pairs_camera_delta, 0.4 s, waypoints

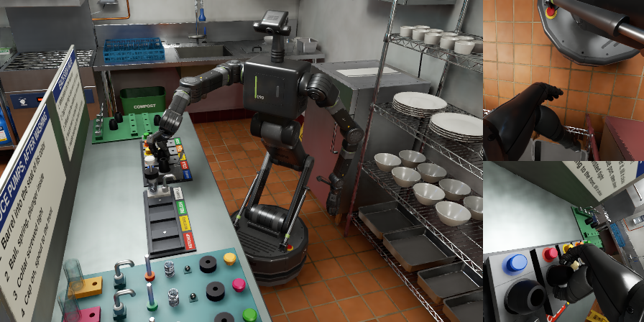R -331 -25 1505, 12 75 65, -81 -31 50, 47, tips 14 16 124, 24 77 126, 7 77 126, -10 41 61, -22 40 56. L 542 249 2142, 36 28 89, 36 -92 15, 96, tips 15 12 123, 21 -106 124, 4 -106 125, -13 -107 122, -28 -104 102. Base. Camera 1705, 2 -87 -50

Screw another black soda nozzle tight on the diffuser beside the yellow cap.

R: position x=+0 y=-31 z=-15 rotation rx=-2.3 ry=-14.3 rz=-6.6 grip=+3 thumb thumb_x=+1 thumb_y=-2 thumb_z=+0 index index_x=-1 index_y=+3 index_z=+0 middle middle_x=+0 middle_y=+3 middle_z=+0 ring ring_x=+0 ring_y=-1 ring_z=+4 little little_x=+1 little_y=-2 little_z=+2 | L: position x=+0 y=+0 z=+1 rotation rx=+0.1 ry=+0.0 rz=-0.2 | base forward=+0 left=+0 turn_left=+0.0
